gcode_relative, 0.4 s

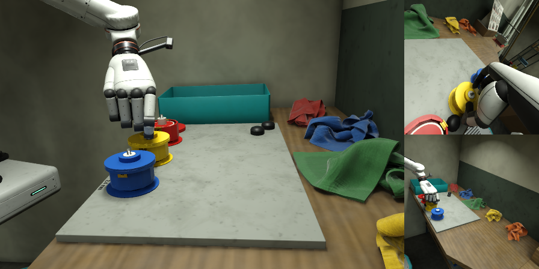R 488 192 873, 1 1 -100, 62 -79 0, 28, tips 23 32 154, 23 101 156, 9 62 105, -14 58 93, -31 57 82. Base. Camera 898 -397 1095, -40 87 -30, 92 40 -5

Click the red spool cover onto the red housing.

G91 G1 X-0.3 Y1.7 Z15.0 A-0.1 B0.0 C1.0 S28.1
M100 (little) 1.0 -1.4 1.2
